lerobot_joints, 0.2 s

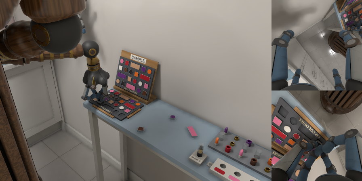R joints -93 71 111 127 121 80 66, 478 -52 42, 11 -3 -99, 25 97 0, 7, tips 0 -9 179, 34 0 132, 0 17 178, 17 0 149. L joints 54 100 -87 110 -80 90 -34, 642 258 329, 0 0 -100, 0 -100 0, 195, tips 0 110 179, 110 0 179, 0 -110 179, -110 0 179. Torso joints 416. Base. Camera -353 -693 709, 76 39 -52, 46 -89 0
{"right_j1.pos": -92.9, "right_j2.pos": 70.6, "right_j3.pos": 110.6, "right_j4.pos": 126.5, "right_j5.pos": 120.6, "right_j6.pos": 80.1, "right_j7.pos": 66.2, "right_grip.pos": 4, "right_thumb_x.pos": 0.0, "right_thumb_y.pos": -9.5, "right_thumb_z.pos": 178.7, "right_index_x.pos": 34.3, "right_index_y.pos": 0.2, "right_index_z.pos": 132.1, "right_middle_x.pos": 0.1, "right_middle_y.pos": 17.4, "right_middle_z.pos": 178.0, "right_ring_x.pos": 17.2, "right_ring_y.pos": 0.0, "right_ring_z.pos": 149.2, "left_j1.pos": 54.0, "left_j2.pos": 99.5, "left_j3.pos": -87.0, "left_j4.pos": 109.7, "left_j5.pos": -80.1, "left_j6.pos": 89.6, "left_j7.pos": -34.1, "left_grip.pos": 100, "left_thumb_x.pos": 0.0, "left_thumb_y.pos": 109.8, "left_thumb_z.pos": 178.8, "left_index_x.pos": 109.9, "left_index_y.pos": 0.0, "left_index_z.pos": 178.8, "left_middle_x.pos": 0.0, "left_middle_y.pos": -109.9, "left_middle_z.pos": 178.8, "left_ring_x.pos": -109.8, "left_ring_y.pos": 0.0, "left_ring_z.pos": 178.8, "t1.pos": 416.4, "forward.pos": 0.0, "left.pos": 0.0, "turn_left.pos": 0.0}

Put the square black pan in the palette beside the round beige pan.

{"right_j1.pos": -92.9, "right_j2.pos": 70.5, "right_j3.pos": 110.9, "right_j4.pos": 126.2, "right_j5.pos": 120.9, "right_j6.pos": 79.8, "right_j7.pos": 66.3, "right_grip.pos": 0, "right_thumb_x.pos": 0.0, "right_thumb_y.pos": -4.4, "right_thumb_z.pos": 175.9, "right_index_x.pos": 34.7, "right_index_y.pos": 0.2, "right_index_z.pos": 132.2, "right_middle_x.pos": 0.1, "right_middle_y.pos": 9.1, "right_middle_z.pos": 173.4, "right_ring_x.pos": 17.1, "right_ring_y.pos": 0.0, "right_ring_z.pos": 149.3, "left_j1.pos": 54.0, "left_j2.pos": 99.5, "left_j3.pos": -87.0, "left_j4.pos": 109.7, "left_j5.pos": -80.1, "left_j6.pos": 89.6, "left_j7.pos": -34.1, "left_grip.pos": 100, "left_thumb_x.pos": 0.0, "left_thumb_y.pos": 109.8, "left_thumb_z.pos": 178.8, "left_index_x.pos": 109.9, "left_index_y.pos": 0.0, "left_index_z.pos": 178.8, "left_middle_x.pos": 0.0, "left_middle_y.pos": -109.9, "left_middle_z.pos": 178.8, "left_ring_x.pos": -109.8, "left_ring_y.pos": 0.0, "left_ring_z.pos": 178.8, "t1.pos": 416.4, "forward.pos": 0.0, "left.pos": 0.1, "turn_left.pos": 0.0}
